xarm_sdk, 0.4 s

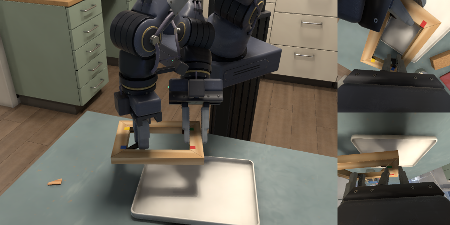R 398 468 893, 35 55 -76, -84 55 0, 25. L 501 422 898, -1 0 -100, 17 99 0, 15. Camera 761 927 1316, -46 -71 -53, -84 54 0
right.set_servo_cartesian([398.5, 468.5, 893.2, 179.7, 40.9, -123.2])
right.set_gripper_position(195)
left.set_servo_cartesian([500.7, 422.3, 897.7, -179.9, -0.3, 170.2])
left.set_gripper_position(114)

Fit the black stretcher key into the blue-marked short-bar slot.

right.set_servo_cartesian([398.6, 468.4, 893.3, 179.9, 40.9, -123.1])
right.set_gripper_position(1)
left.set_servo_cartesian([508.1, 420.3, 896.6, -179.9, -0.3, 170.2])
left.set_gripper_position(2)
